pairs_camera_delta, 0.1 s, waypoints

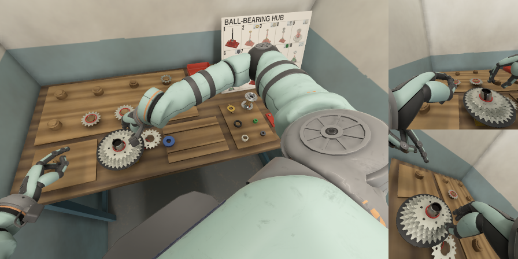R -188 16 537, -13 62 78, -78 -54 30, 29, tips 19 40 102, 18 86 105, 3 79 105. L -317 100 441, 43 -6 90, 60 77 -23, 0, tips 27 -66 80, 24 -92 102, 4 -34 54. Base. Camera 578, 5 -54 -84

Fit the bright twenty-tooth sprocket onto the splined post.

R: position x=+33 y=-14 z=+15 rotation rx=+4.6 ry=+1.1 rz=-4.0 grip=-1 thumb thumb_x=+0 thumb_y=+0 thumb_z=+0 index index_x=+0 index_y=+3 index_z=-2 middle middle_x=+0 middle_y=+0 middle_z=+0 | L: position x=+1 y=+0 z=+0 rotation rx=-0.2 ry=-0.6 rz=-0.3 thumb thumb_x=+0 thumb_y=+0 thumb_z=-1 index index_x=+0 index_y=+0 index_z=+0 middle middle_x=+0 middle_y=+0 middle_z=+0 | base forward=+0 left=-1 turn_left=+0.0
